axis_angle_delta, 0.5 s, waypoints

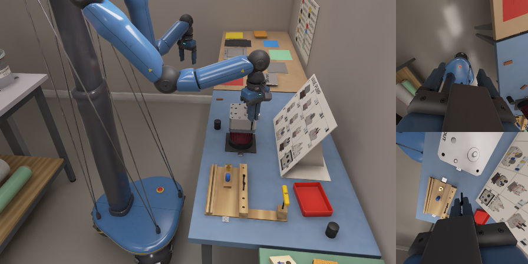R 604 -142 1051, 0 0 -100, 82 57 0, 8. L 239 516 1003, 0 0 -100, 88 -47 0, 77. Base. Camera 539 -1079 1650, -13 80 -59, 99 14 -3

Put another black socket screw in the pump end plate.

right position: 1.0 6.9 1.9; rotation: 0.00 0.00 1.00 54.0; gripper: 0.0
left position: 0.0 0.0 0.0
base: 0.0 0.0 0.0
